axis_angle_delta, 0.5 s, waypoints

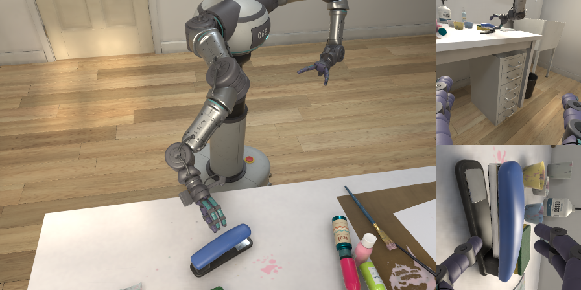R 366 -582 810, 84 -33 -43, 40 -16 90, 42, tips 0 -27 96, 8 26 97, -8 26 97. L 276 99 801, -1 -100 -7, -100 1 1, 83, tips 0 50 96, 8 -49 97, -8 -49 97. Camera 617 -933 1455, -42 59 -69, 81 59 1

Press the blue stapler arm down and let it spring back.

right position: 2.2 -0.8 -1.1; thumb: 0.0 0.0 0.0; index: 0.0 0.0 0.0; middle: 0.0 0.0 0.0
left position: 0.0 0.0 0.0
